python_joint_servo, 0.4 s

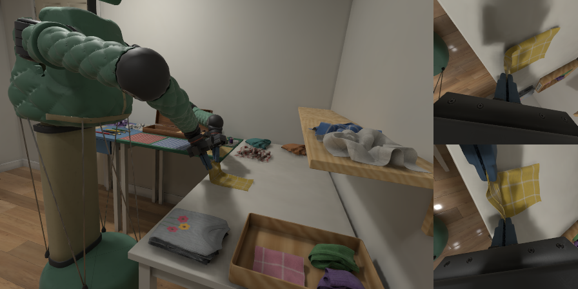R joints 83 19 -116 119 -142 77 29, 610 82 849, 50 5 -86, 86 -9 50, 2. L joints 24 55 -47 124 -119 56 111, 611 177 853, 28 -55 -79, 78 -35 52, 2. Torso joints 755. Base. Camera 931 -849 1213, -29 92 -25, 94 32 8
right.servo_j([1.448, 0.327, -2.026, 2.074, -2.472, 1.344, 0.505])
right.gripper.move(0.002)
left.servo_j([0.414, 0.969, -0.818, 2.166, -2.082, 0.980, 1.939])
left.gripper.move(0.002)
torso.move(0.755)
base.move(0.000, 0.000, 0.000)

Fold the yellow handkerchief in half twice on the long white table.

right.servo_j([1.494, 0.367, -1.964, 1.988, -2.176, 1.201, 0.308])
right.gripper.move(0.005)
left.servo_j([0.547, 0.895, -0.829, 2.073, -1.937, 1.210, 2.034])
left.gripper.move(0.000)
